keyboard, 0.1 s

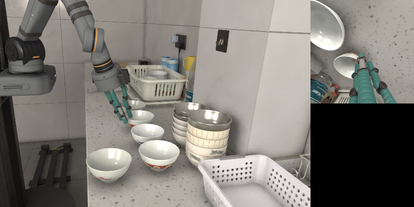R -96 333 840, 32 93 21, -77 38 -52, 25. Camera 394, 1 31 95, 100 -5 0

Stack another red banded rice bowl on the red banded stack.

> x25
